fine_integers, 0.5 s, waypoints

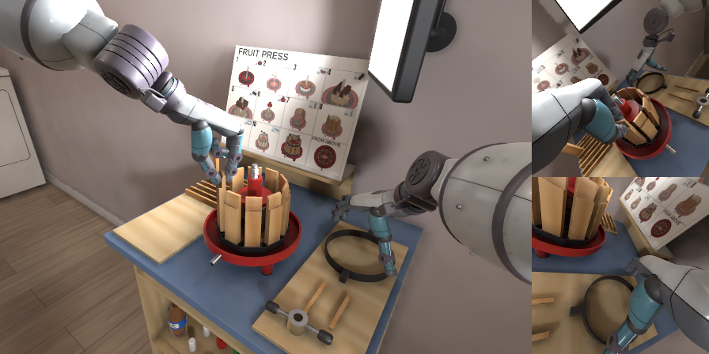R 833 -96 46, 0 0 -100, 51 86 0, 119, tips 22 -38 136, 30 153 137, 6 153 138. L 641 149 208, 7 -4 -100, -93 36 -8, 0, tips 21 -45 153, 25 -67 155, 8 -56 79. Base. Camera 273 -244 489, 70 54 -47, 63 -78 5
83333,-9562,4639,-8377,-30260,-27,11900,2164,-3796,13622,3035,15304,13697,560,15329,13813,64127,14916,20820,-17573,25597,-1098,0,2119,-4519,15258,2467,-6749,15467,849,-5598,7900,0,0,0

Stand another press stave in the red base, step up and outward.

83335,-9583,4721,-8377,-30264,-30,11900,2158,-3791,13620,3029,15305,13692,567,15345,13784,64140,14921,20261,-17574,25584,-1100,0,2339,-6128,14717,2753,-5220,14915,849,-5513,7953,-8,9,0
